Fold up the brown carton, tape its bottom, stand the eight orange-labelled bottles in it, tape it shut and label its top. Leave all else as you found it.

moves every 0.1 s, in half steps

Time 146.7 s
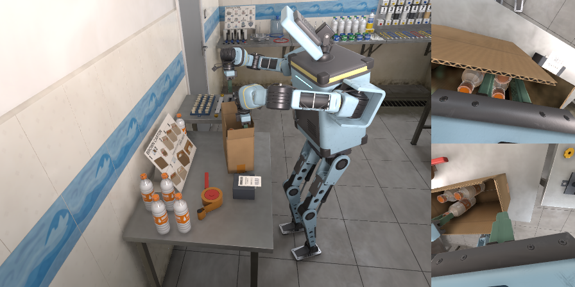C533 R512667641502598483488517598000e555645705 L528700574504600500508500400029e557617509

L500546500500500500513e494524506
L500518500
hold
hold
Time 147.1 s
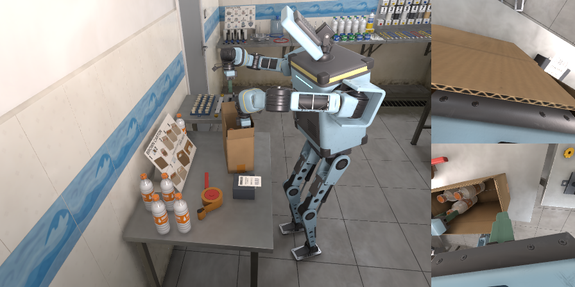C533 R512667641502598483488517598000e555645705 L528704575504600500508500400042e556621509

L500492500
L500454500
L498412501
L497392499e518440488
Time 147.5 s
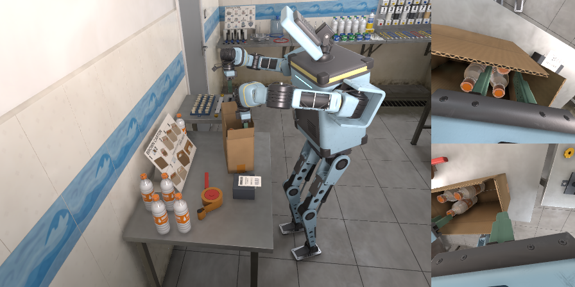C533 R512667641502598483488517598000e555645705 L528691575504600500508500400042e557616508

L499394498500500500500e518442492
L500392500e519446494
L500400500e517454498
L499438498
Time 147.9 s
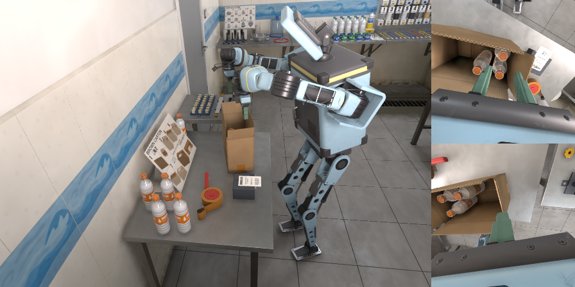C533 R512667641502598483488517598000e555645705 L528670575503600500508500400042e561604507

L500480500
hold
hold
B501500501
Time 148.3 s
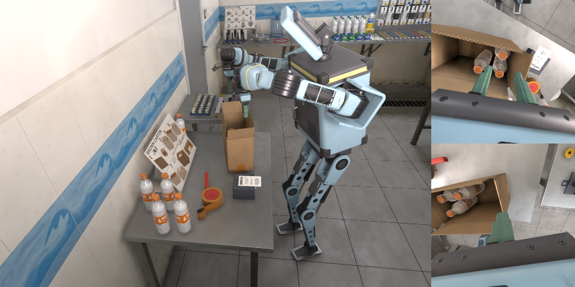C533 R512667641502598483488517598000e555645705 L528669575504600500508500400042e562603507

L500500500 B508497511
B519491528
B530486544
B535484551
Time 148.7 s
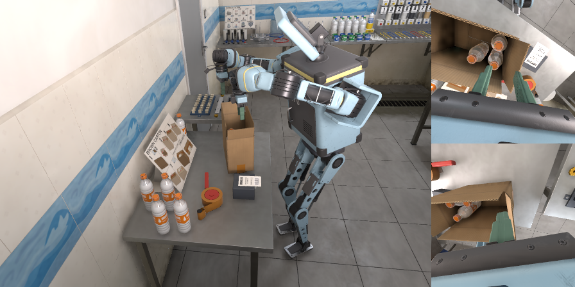C533 R498667632503598483479517596000e538645701 L520669567503600500517500402042e560603504

B533485547
B523489533
hold
hold
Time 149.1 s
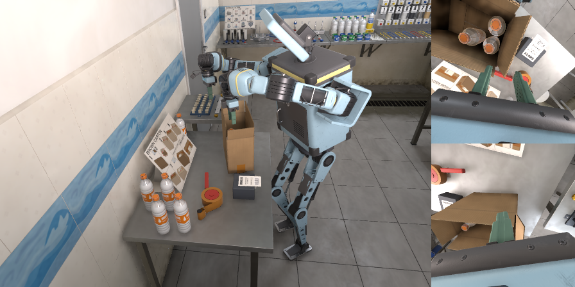C533 R484668623506598484471517594000e515645694 L511669560504600501525500403042e557603499

hold
hold
hold
hold
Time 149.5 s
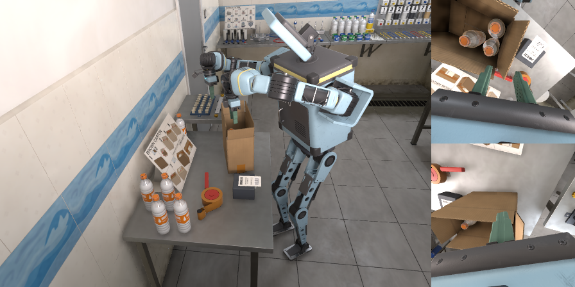C533 R485668623505598484471517594000e517645694 L512669561504600501525500403042e557603500

hold
hold
hold
hold
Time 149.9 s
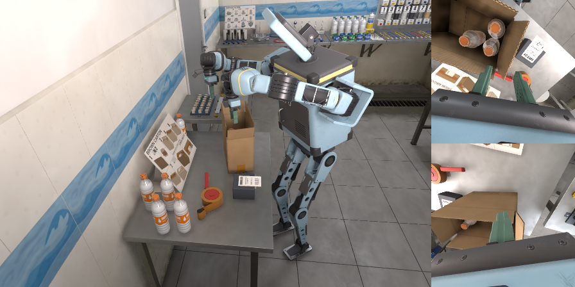C533 R485667623505598483471517594000e517645694 L513669561504600501525500403042e557603500

R479506507503528496540 L513482470
R459510518507556492540 L533466439
R453512519508568489540e496486497 L544470414
R453514519508568489540e496484497 L550490404
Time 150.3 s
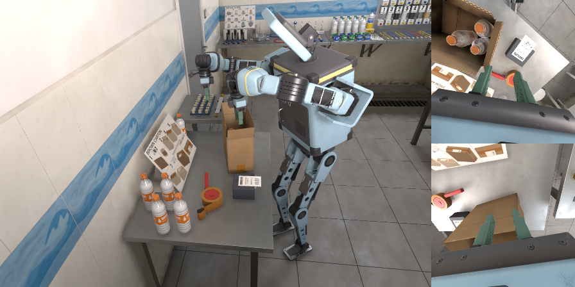C533 R477670627505599486510514599042e516644693 L520664547503600501525500403042e564600489

R452512521507568492530 L551500401
R452514521508568493500 L552502403e567498418
R452514521508568493500 L552500403e571502422
R452514520508568493500 L552500403e579508423
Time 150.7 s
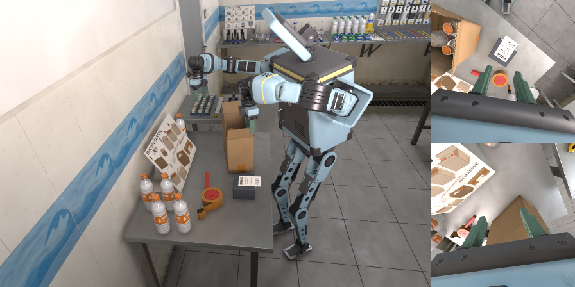C533 R467673631505599489558506581065e514643691 L531664526503600501525500403042e579600470

R452512520508568493500 L552500403e581512431
R452512520506568494500 L551500401e584516436
R452514520506566494500 L551500401e586522441
R454516521506566494500 L552502403e589526446
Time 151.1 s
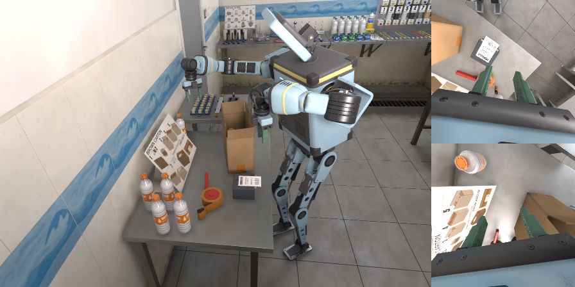C533 R456676635505600492590499543065e511644687 L542664505503600501525500403042e597604456

R453510519507568496500 L552498403e591528454
R452512521508568498500 L552502403e590536460
R452512520508568498500 L552502403e590534469
R452514521507568496500 L551500401
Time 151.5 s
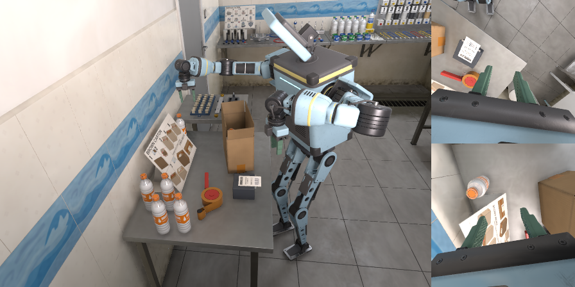C533 R446678640504600495600496493065e508643682 L553664484503600501525500403042e617611447

R452512520508568498500 L552498403
R454518521508568498500 L548504410
R453514519507568501500 L528500443499500498500
R452516521507568501500 L510500481
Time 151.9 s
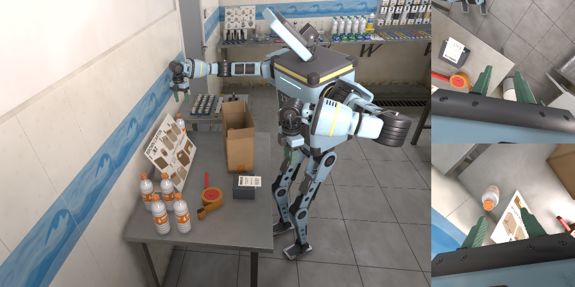C533 R436681644504600499583496444065e504643674 L562664468503600501525500403042e633619444

R454522521507566501500
R458528519505564502500
R467546514505552502500
R480562509503534501500
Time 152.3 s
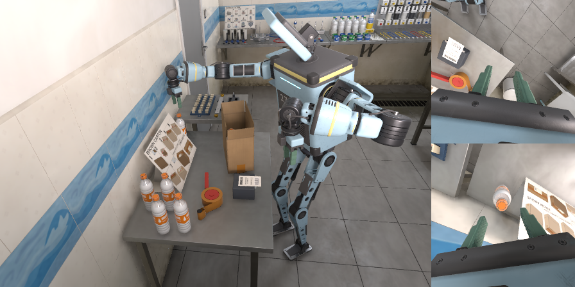C533 R428690647504600501553499415065e501642664 L562664469503600501525500403042e633619444

R490548503503516501500
R495516503501506502500
hold
hold
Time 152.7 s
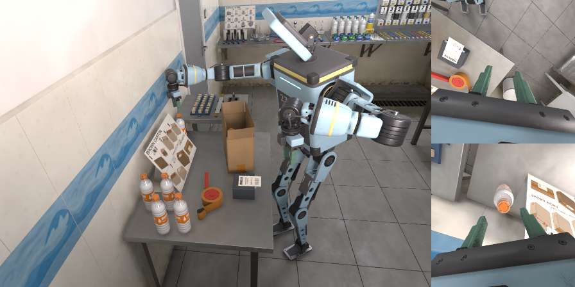C533 R427694648503600502548500412065e501644662 L562664469503600501525500403042e633619444

R504526498
R504552500
R504564500
R501558502
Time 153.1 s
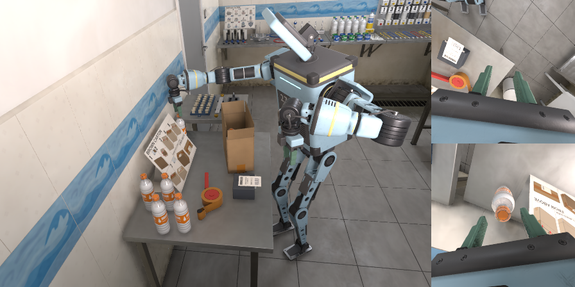C533 R428704648503600502548500412065e502649663 L562664469504600501525500403042e633619444

R500536500
R500512500
hold
R502500499500500500460
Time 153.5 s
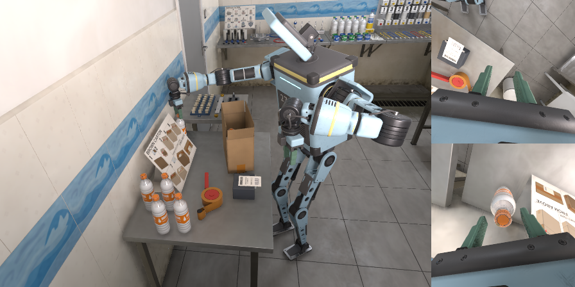C533 R428707648503600502548500413065e502651662 L562664469503600501525500403042e633619444

R500500500500500500460
R500500500500500500465
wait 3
R500500500500500500492
hold
hold
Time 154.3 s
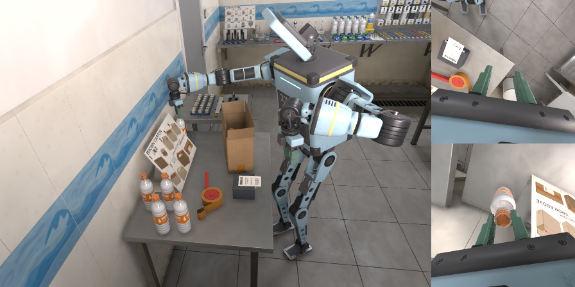C533 R428707648503600502548500413030e502651662 L562664469504600501525500403042e633619444

R502454499e498476513
R505406497
R514380492500504500500 L502498499
R525382487500508500500
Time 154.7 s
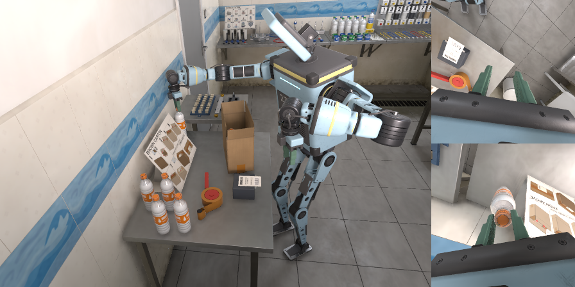C533 R429692647503600502547500412030e502645666 L561664469503600501525500403042e633619444

R529388482500510500500
R532390480499508498500
R536394478499508498500e504454516
R536394478500508500500e506442515
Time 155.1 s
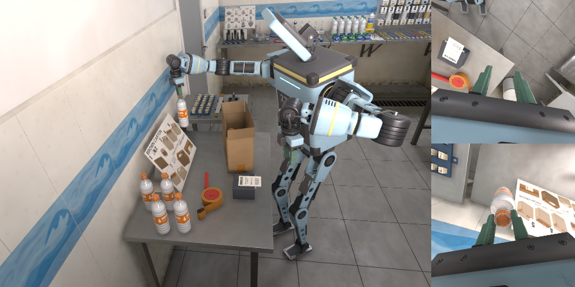C533 R436669643503600501542500409030e503636670 L561664469504600501525500403042e633619444

R537394480500510500500e508434511
R539390479500510500500e511426508
R539394479500508500500e515418506
R539396479499508498500e522412502
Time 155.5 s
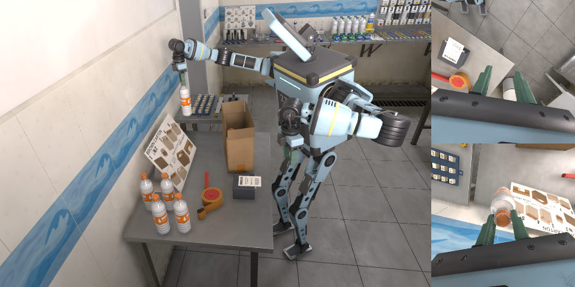C533 R444646639503600502535501406030e505621672 L562665469504600501525500403042e633619444

R545398473498508501500e526412502
R555406467498508501500e530420504
R568424458500508500500e529434507
R579442452500510500500e527450512
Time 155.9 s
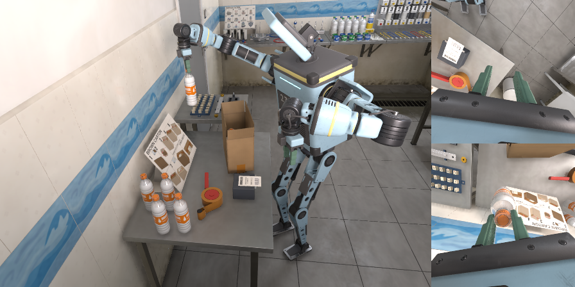C533 R456627632503600501529500404030e511604673 L562664469504600501525500403042e633619444

R588462447500510500500e531456519
R595478444499508498500e528470521
R596492443499508498500e518482515
R596494443499508498500
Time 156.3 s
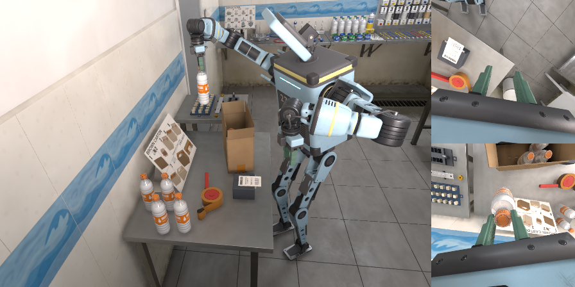C533 R475623620503600501523500403030e516597677 L562665469504600501525500403042e633619444

R596496443500508500500
R595496441500508500500
R597496440499508498500
R597496440497508499500e511470483
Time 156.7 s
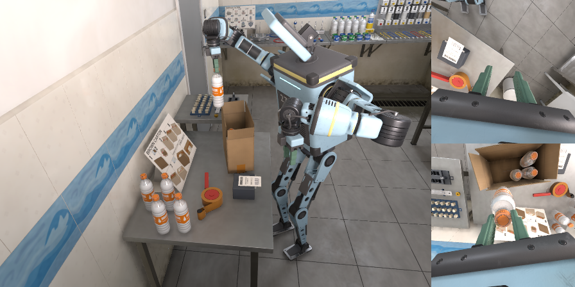C533 R496623608503600501516501401030e517594676 L562664469504600501525500403042e633619444

R596496443498508501500
R596496443500510500500
R595500441499508498500
R587498443497508499500
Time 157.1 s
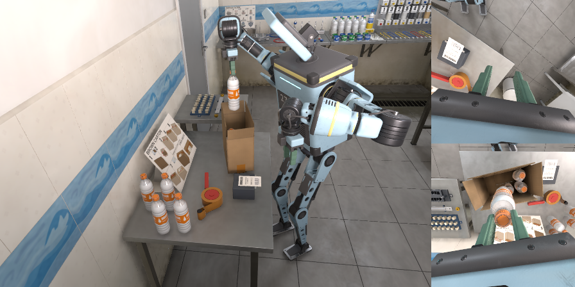C533 R517623597504600501510501400030e520587671 L562664469504600501525500403042e633619444

R554498466
R518498488
R499496498
R497496499
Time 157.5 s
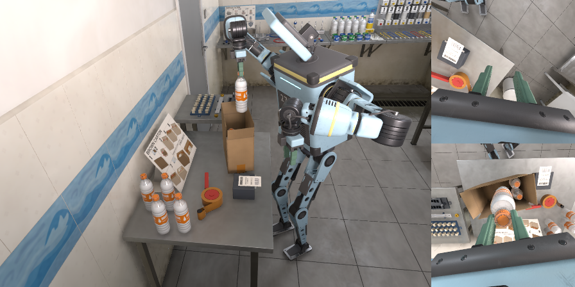C533 R524623592504600500507500400030e520585668 L562664469504600501525500403042e633619444

hold
hold
R501496497
R501496497
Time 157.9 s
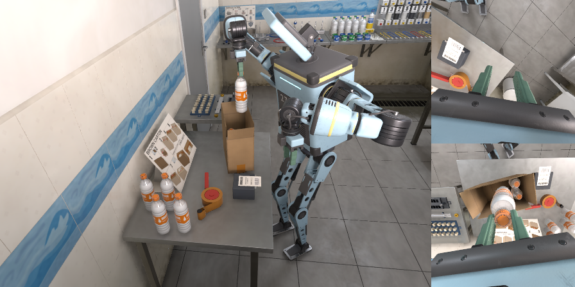C533 R524623592504600500508500400030e520585667 L562664468504600501525500403042e633619444

hold
hold
R502540499e496508505
R504584498e486522508
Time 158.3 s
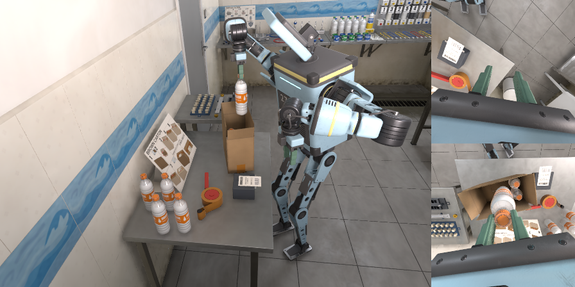C533 R525629592504600500508500400030e520585668 L562664468503600501525500403042e633619444

R506604499502500499500e479530507
R508602498e478530501
R508602498e477530495
R505600497e476530493
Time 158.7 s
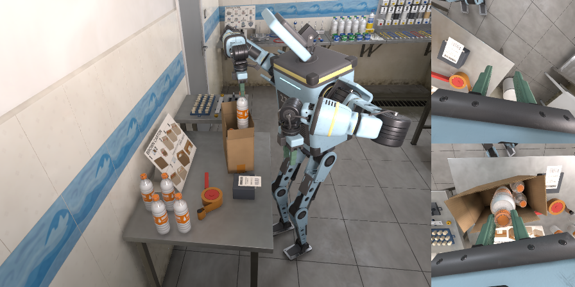C533 R526652591504600500508500400030e515592668 L562664469504600501525500403042e633619444

R504602498 Le501492502
R502602499
R500598500
R499606503
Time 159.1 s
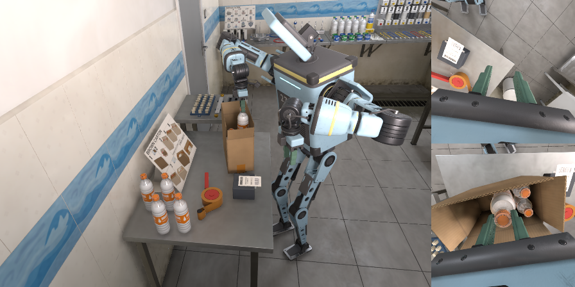C533 R527675591504600500508500400030e509600665 L562665469504600501525500403042e633618444

R498600501501500502500
R498600501
R500602500
R501596502e480550472
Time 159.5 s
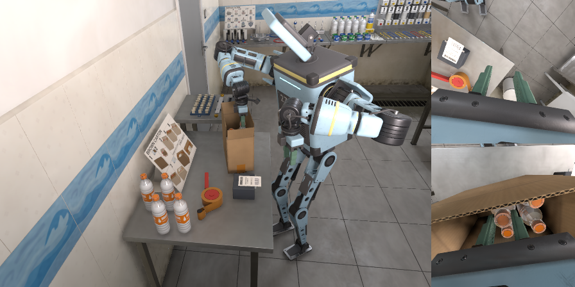C533 R527698591503600501508500400030e503611660 L562664468504600501525500403042e633618444

R500570500e486536478
R500544500500500500512e492522486
R500520500
hold
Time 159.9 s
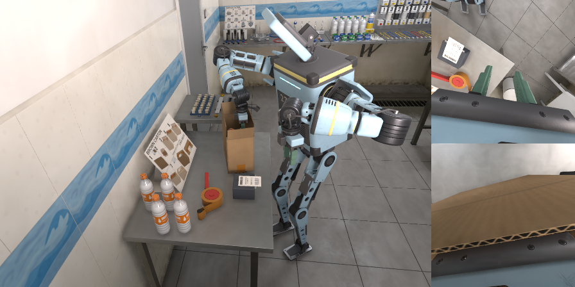C533 R527706591503600500508500400042e501617656 L562664468503600501525500403042e633618444

R501502502
R501494502
R500454500
R500412500
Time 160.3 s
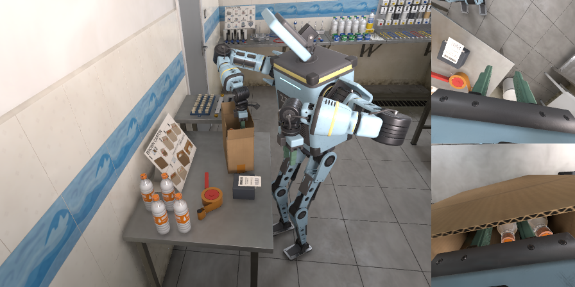C533 R526700591503600500508500400042e502615657 L561664468504600501525500403042e633618444

R502392499
R503392501e527442524
R502392499e527446524
R502400499e525456521
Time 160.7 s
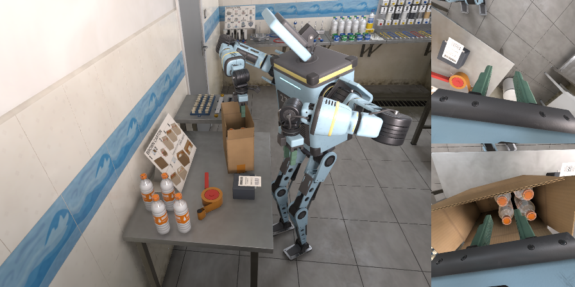C533 R527676591503600500508500400042e507603663 L562664468504600501525500403042e633618444

R500438500e516474512
R500480500e506488503
Re500498500
hold
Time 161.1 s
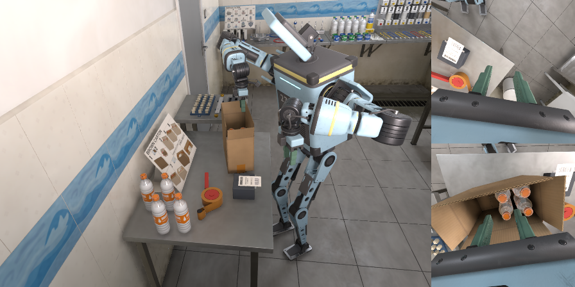C533 R527671591503600501508500400042e510600665 L562665468504600501525500403042e633618444

hold
hold
hold
R498502501
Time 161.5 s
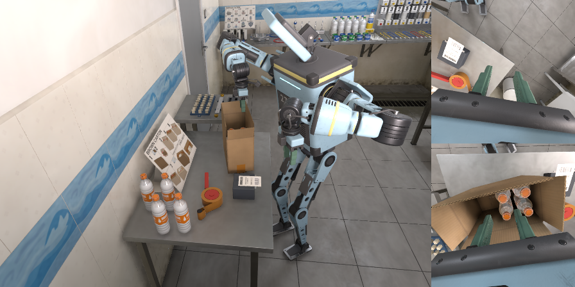C533 R527671591503600501508500400042e509600665 L562664469503600501525500403042e633619444

hold
hold
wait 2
B499501495
B498503485
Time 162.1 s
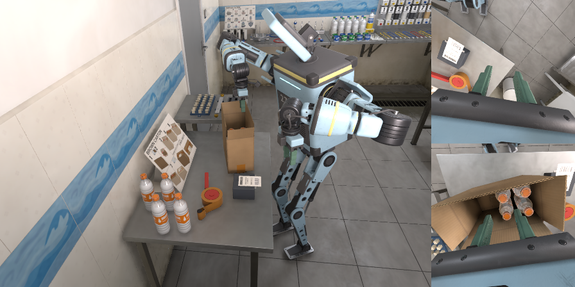C533 R527672592503600501507501400042e510600665 L561664469504600501524500403042e632619444

R501500502 B496506473
B495508463
B494510454
B493512446
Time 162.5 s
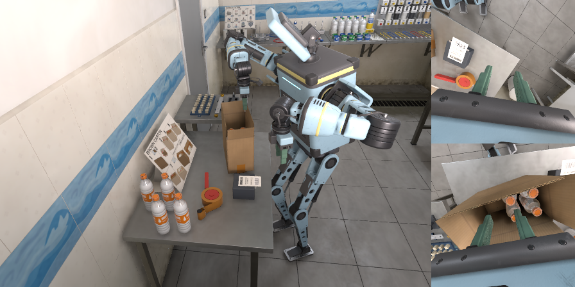C533 R531672598503600500497500400042e522600673 L552664472504600500514500401042e620619440

B492514438
B491516431
B491517426
B491518423
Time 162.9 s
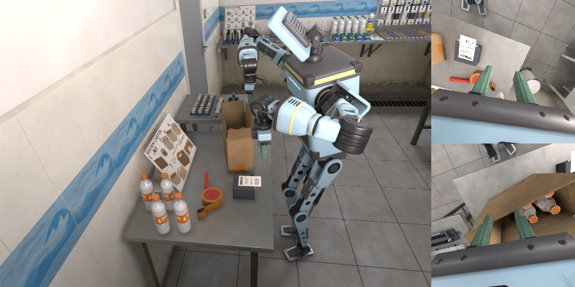C533 R541672609503600500477500403042e547600684 L536664481504600499494500400042e597619436

B490518421
B490518420
R500500500 B490517421
B491517424
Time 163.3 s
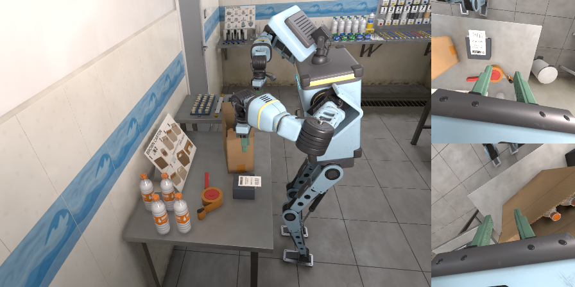C533 R555672619503600499455500411042e579600690 L520664495503600499470500405042e568618438

B491516428
B492515433
B493513440
B493512448
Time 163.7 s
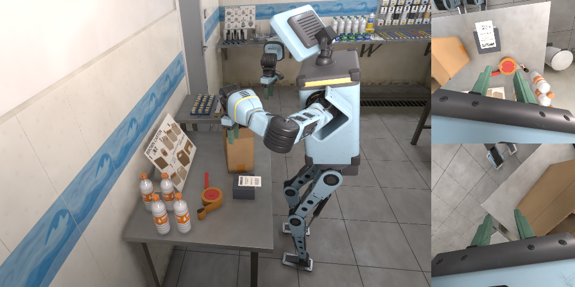C533 R568671624503600498437500422042e606600690 L509664510503600498451500413042e544618444

B494510457
B496507467
B497505477
B498502487
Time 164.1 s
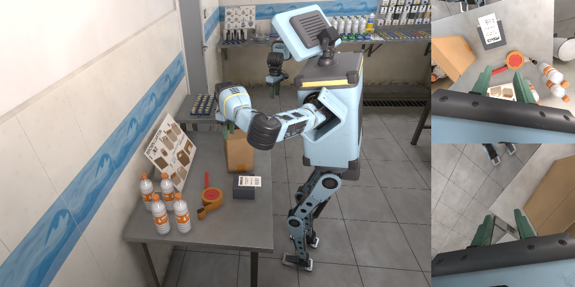C533 R575671626503600498429500429042e620600687 L505664519503600498442500418042e533619449

hold
hold
hold
hold
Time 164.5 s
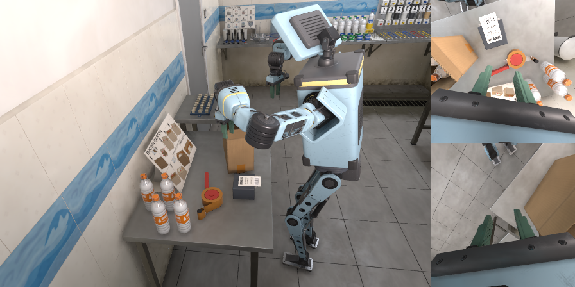C533 R576672626503600498429500430042e621600687 L505664520503600498442500419042e532619450

hold
hold
hold
L471510472500490500523
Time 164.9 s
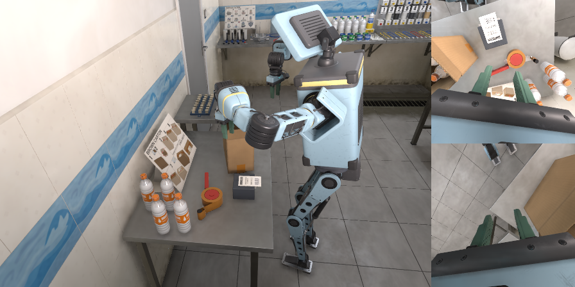C533 R576672626503600498429501430042e621600687 L504664520503600498442500418042e532619450

L440520444500478500500
L428526430500474500500
L428526430500476500500
L429526432500476500500
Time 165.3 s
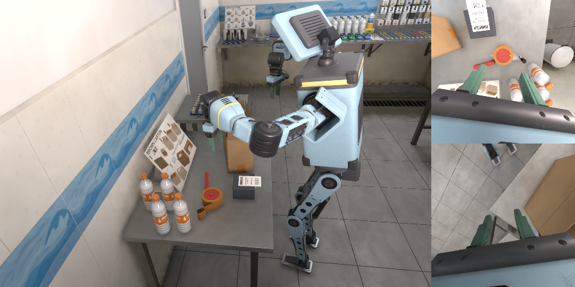C533 R576672626503600498429501430042e621600687 L489670505504600499458501409065e535624446

L428524435498474501500
L428524435498474501500e498502501
L427524433498476501500e497498504
L427524433499476503500e490498510
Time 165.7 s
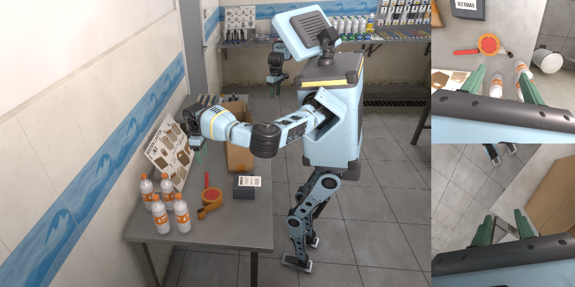C533 R576672626503600498429501430042e621600687 L473675490504600499476500403065e535625446

L427524433500474500500
L428524435500474500500
L428526435498474501500
L429530436498476501500
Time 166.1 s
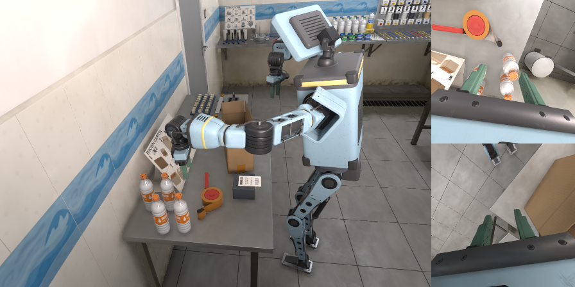C533 R576672626503600498429501430042e621600687 L458681476504600500496500400065e530625451

L432536439499476503500
L450556454499482503500
L468572472500488500500
L484552488500494500500e485514522
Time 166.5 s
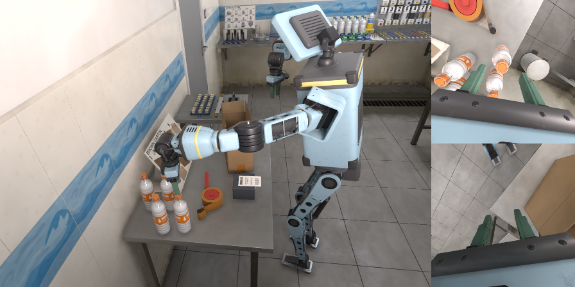C533 R576672626503600498429501430042e621600687 L448693466505600501508500400065e523629459

L494518497
hold
hold
hold
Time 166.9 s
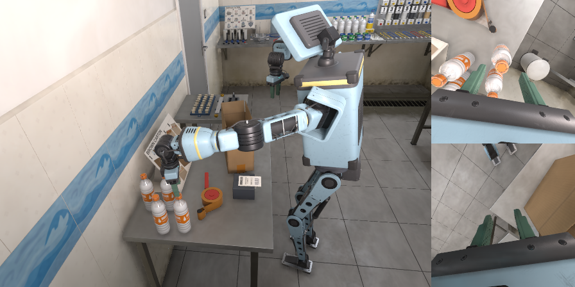C533 R576672626503600498429500430042e621600687 L448693466504600500508500400065e522629460

hold
L496524502
L493546504
L494558501
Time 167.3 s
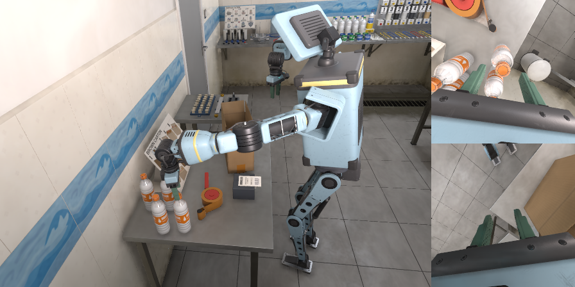C533 R576672626503600498429501430042e621600687 L447700467504600500508500400065e521632462

L496552500
L498532501
L500510500
hold
